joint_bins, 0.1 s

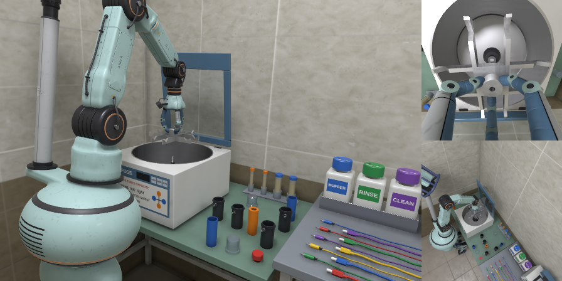R joints -7 4 118 -1 49 -51, 378 46 1024, 1 1 -100, 52 86 1, 29, tips 0 -22 145, 21 11 146, -19 11 146. Torso joints 267. Base. Camera -602 -764 1296, 82 52 -24, 54 -84 4

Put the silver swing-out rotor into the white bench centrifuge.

129 134 133 129 117 127 26 128 128 128 128 128 128 128 128 128 128 128 128 128
